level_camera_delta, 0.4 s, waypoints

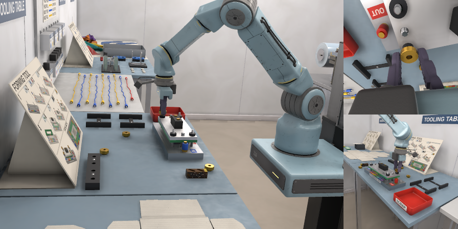R -8 389 1429, 0 100 0, 15 0 -99, 26. Base. Camera 480, 2 27 96, 100 -7 0

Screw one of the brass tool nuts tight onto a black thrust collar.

R511501496500604500474 B500500500
